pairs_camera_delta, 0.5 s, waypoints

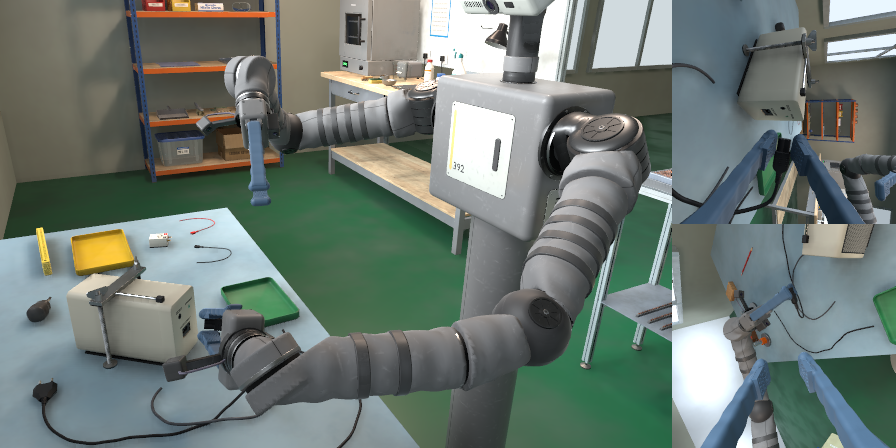R -132 -58 931, 13 89 -43, -7 44 89, 36. L -197 160 846, -50 -6 87, 8 -100 -2, 18. Camera 591, 1 -93 -38

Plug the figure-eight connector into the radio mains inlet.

R: position x=-71 y=+87 z=-70 rotation rx=-21.9 ry=+10.9 rz=-3.5 | L: position x=+0 y=-9 z=-29 rotation rx=+17.5 ry=-12.8 rz=-14.3 grip=-18
